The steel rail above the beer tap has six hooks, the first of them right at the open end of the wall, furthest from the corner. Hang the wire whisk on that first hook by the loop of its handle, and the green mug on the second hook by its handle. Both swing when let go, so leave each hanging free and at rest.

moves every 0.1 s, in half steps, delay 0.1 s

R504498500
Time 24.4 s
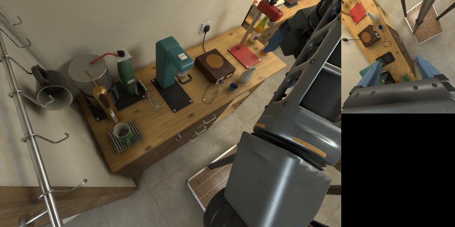C564 R568570318513597521525517405094e527558236

R504502500
R504514500e500518500
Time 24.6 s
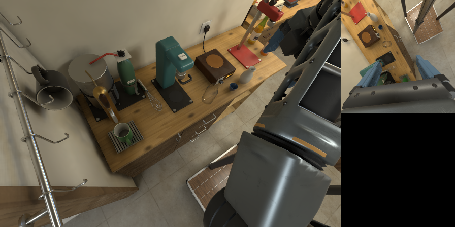C564 R568570318514597521525517405094e527558236

R502530498e500534500
R502544498e498544498
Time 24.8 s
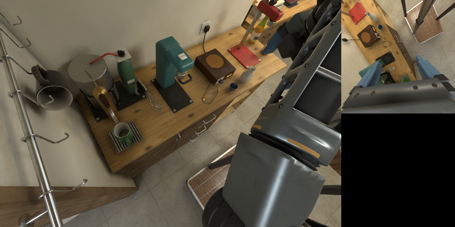C564 R568574318514597521525517405094e527562236

R504548500e498544498
R504544500e498544500
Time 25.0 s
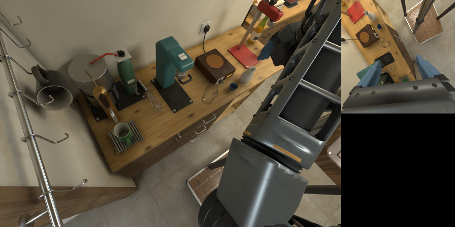C564 R568580318514597521525517405094e526567235

R504536500e500540500
R504536500e500540500
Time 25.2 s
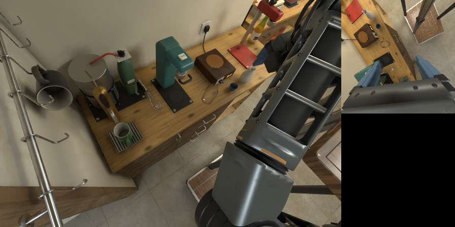C564 R568584318514597521525517405094e526571235

R504538500e500540500
R504534498e500538500
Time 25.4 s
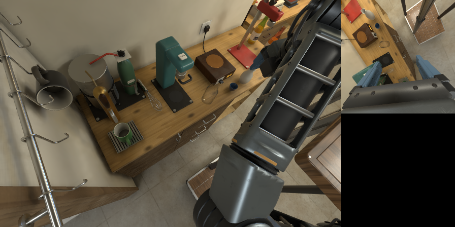C564 R568588318514597521525517405094e526574235

R504524498e502532500
R504510500e504520502
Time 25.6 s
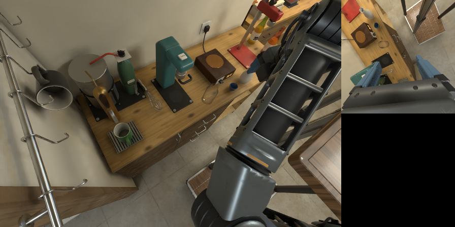C564 R568592318514597521525517405094e526578235

R502500500
hold
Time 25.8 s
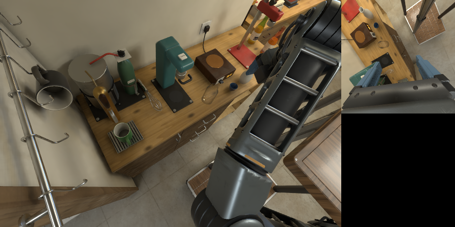C564 R568593318514597521525517405094e527580236

hold
hold
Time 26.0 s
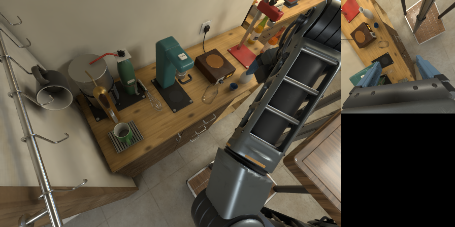C564 R568592318514597521525517405094e527580236

R500504502500496498500
R491512507500492496500
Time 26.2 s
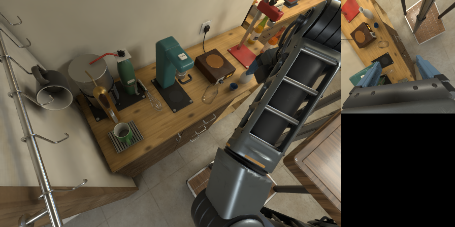C564 R567593318514597521525517405094e527580236

R481522512499484494500
R472532517499478492500
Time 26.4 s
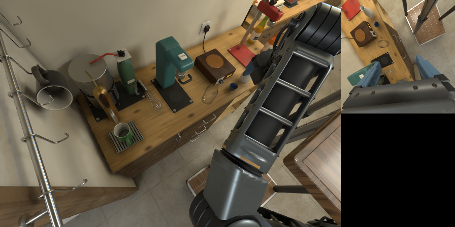C564 R566595319515596522529517406094e526582235

R464540520499472488500
R457544522500468486500
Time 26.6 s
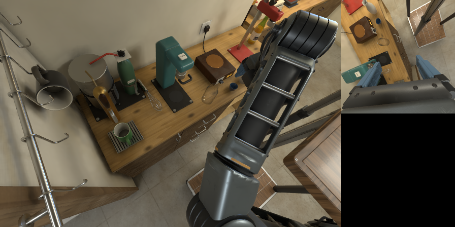C564 R561600322517596523542514410094e524586234

R457546524500466486500
R457548526500466486500
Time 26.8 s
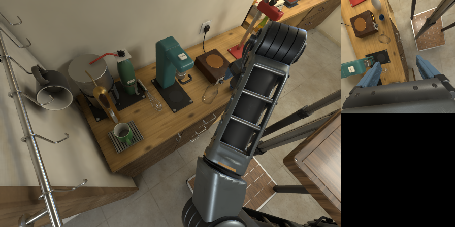C564 R557604323519595525551512415094e523587233

R457546526500468486500
R455546525499468488460
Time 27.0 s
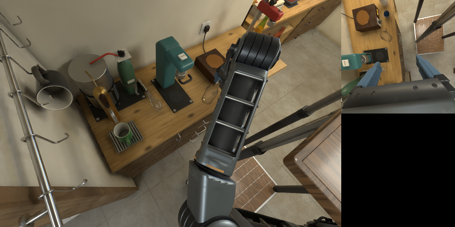C564 R550611327521594527564508424094e521593231

R455546525499466488460
R453546525499466488460
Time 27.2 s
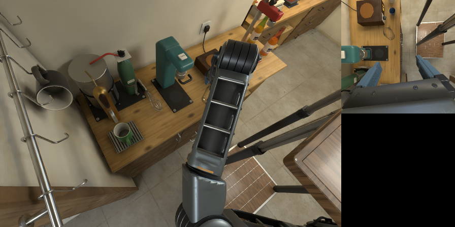C564 R545617330522593530574504432094e520596230

R445548524499466488500
R439548524501466492460
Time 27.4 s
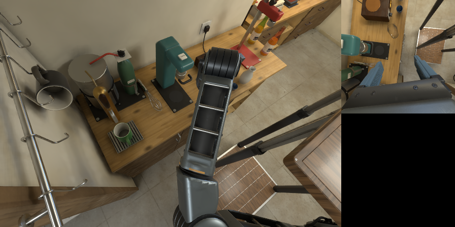C564 R539622332523592532582500442075e519600230

R429548525501466494465
R423546526502466496500
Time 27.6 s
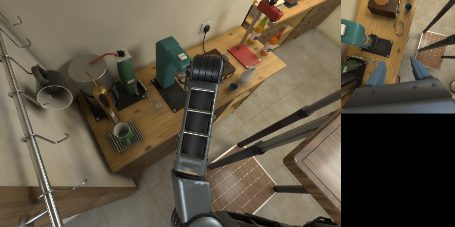C564 R533626334521591535587498451062e518601229

R419548525502464496500
R419550525502464496500e496532504
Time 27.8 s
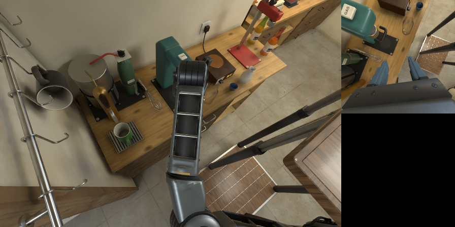C564 R521634337518591538594496466047e518606229

R426550530504464498500e497532510
R434556537506466503500e499532510
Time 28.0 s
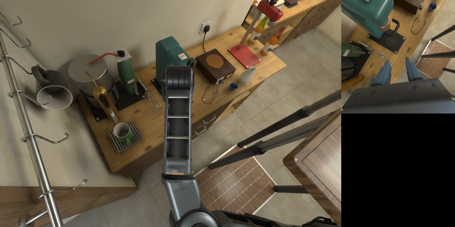C564 R514638339515590541597495475040e517608229

R441558544510466505500
R448564551513466507500
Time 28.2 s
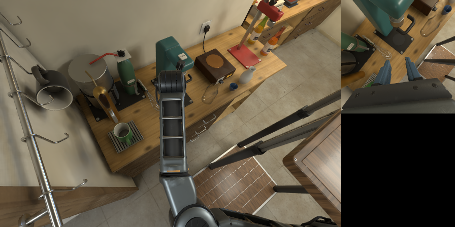C564 R505647345507589545600497491040e517613232

R454564555515468510500
R458566558517468510500
